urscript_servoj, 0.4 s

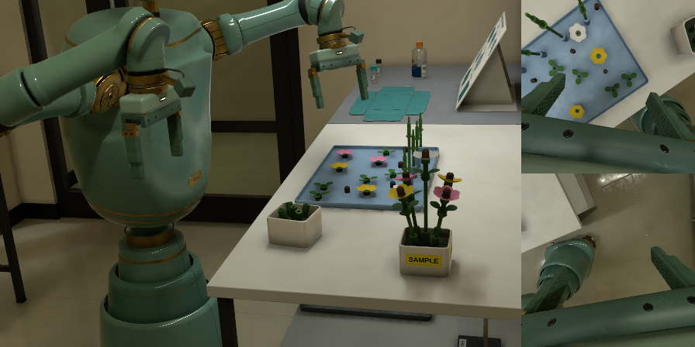R joints 162 87 -128 116 159 -142 86, 361 -441 1083, 0 0 -100, 0 -100 0, 110. L joints 115 52 -93 119 124 -95 55, 470 183 1036, 21 -17 -96, -65 -76 0, 110. Torso joints 283. Base. Camera 1047 -1427 1457, -42 84 -33, 90 42 -8
servoj([2.8226, 1.5176, -2.2423, 2.0262, 2.7671, -2.4727, 1.4930]) # right
rq_move(0) # right
servoj([1.9991, 0.9160, -1.6270, 2.0766, 2.1556, -1.6535, 0.9660]) # left
rq_move(0) # left
set_torso([0.283])
set_base([0.000, 0.000, 0.0000])

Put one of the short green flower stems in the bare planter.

servoj([2.8215, 1.5171, -2.2427, 2.0254, 2.7655, -2.4715, 1.4914]) # right
servoj([2.0069, 0.8828, -1.6189, 2.0124, 2.1832, -1.6708, 0.9349]) # left
